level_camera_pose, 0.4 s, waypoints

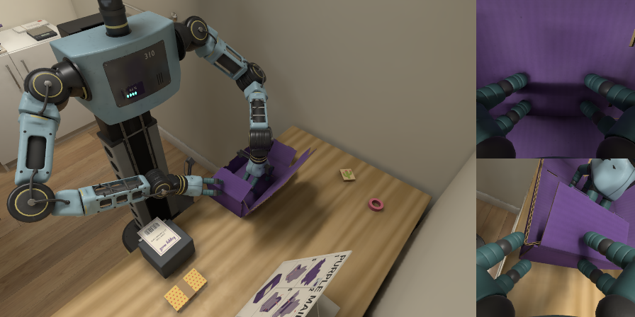R -82 799 665, 69 58 42, 72 -51 -47, 61, tips 19 -40 120, 19 37 119, -19 34 119, -19 -38 120. L 68 858 730, 0 100 0, 63 0 78, 60, tips 19 38 120, 19 -38 120, -19 -38 120, -19 38 120. Base. Camera 865, 0 70 71, 100 0 0
R479700416569558542572449453061t500500500i500500500m500500500r500500500 L517715432500600500563500578060t500500500i500500500m500500500r500500500 B500500500

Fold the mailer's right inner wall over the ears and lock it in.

R481698417568562540574443464058t499503500i500501501m500507502r500500501 L517717433500600499563501578061t500501501i500498501m500498500r500499501 B501500500
